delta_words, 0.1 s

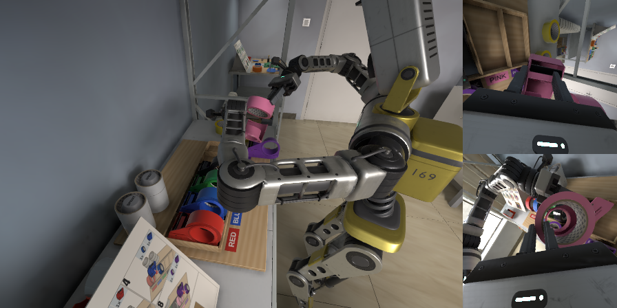R 147 298 733, -58 46 -67, -55 38 74, 17. L 14 400 733, 0 65 76, 35 -71 61, 49. Base. Camera 605, 0 59 80, 100 -1 0

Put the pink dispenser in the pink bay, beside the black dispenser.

R left 2 down 5 near 5 cw 1 close 17 L right 0 close 19 B500500500
